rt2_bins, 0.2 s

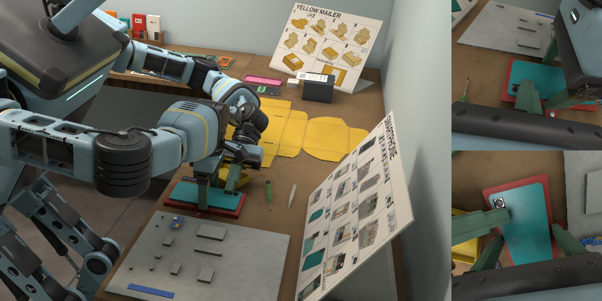R 480 0 26, 1 0 -100, 0 -100 0, 88. L 526 29 34, -6 -83 -55, -100 7 0, 0. Base. Camera 728 -940 676, -19 86 -48, 97 24 4

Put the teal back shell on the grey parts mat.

0 128 128 128 128 128 128 143 128 129 120 128 128 128 255 128 128 128
